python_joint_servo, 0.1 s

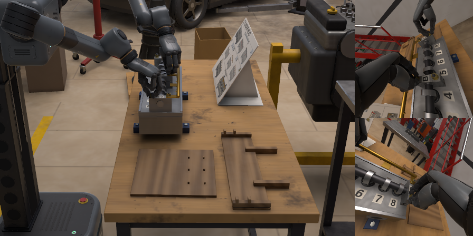R joints 101 97 -122 139 36 -56 98, 519 -268 183, 7 -2 -100, 97 -25 8, 4, tips 17 37 123, 24 58 124, 6 57 124, -14 43 56. L joints 105 48 -106 105 97 -22 12, 576 -60 186, 4 -6 -100, -43 90 -7, 4, tips 17 -38 122, 24 -57 124, 6 -58 124, -14 -43 56. Torso joints 671. Base. Camera 618 -1826 865, 0 89 -45, 100 1 0
right.servo_j([1.762, 1.687, -2.124, 2.425, 0.626, -0.981, 1.718])
right.gripper.move(0.004)
right.move_thumb(0.017, 0.037, 0.123)
right.move_index(0.024, 0.058, 0.124)
right.move_middle(0.006, 0.057, 0.124)
right.move_ring(-0.014, 0.043, 0.056)
left.servo_j([1.837, 0.829, -1.858, 1.827, 1.701, -0.378, 0.213])
left.gripper.move(0.004)
left.move_thumb(0.017, -0.038, 0.122)
left.move_index(0.024, -0.057, 0.124)
left.move_middle(0.006, -0.058, 0.124)
left.move_ring(-0.014, -0.043, 0.056)
torso.move(0.671)
base.move(0.000, 0.000, 0.000)

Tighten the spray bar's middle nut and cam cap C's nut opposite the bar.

right.servo_j([1.759, 1.610, -2.092, 2.416, 0.681, -1.139, 1.890])
right.gripper.move(0.000)
right.move_thumb(0.019, 0.051, 0.118)
right.move_index(0.024, 0.052, 0.122)
right.move_middle(0.006, 0.050, 0.121)
right.move_ring(-0.013, 0.042, 0.057)
left.servo_j([1.692, 0.825, -1.648, 1.720, 1.951, -0.555, -0.248])
left.gripper.move(0.000)
left.move_thumb(0.018, -0.055, 0.116)
left.move_index(0.023, -0.049, 0.121)
left.move_middle(0.006, -0.048, 0.119)
left.move_ring(-0.013, -0.043, 0.057)
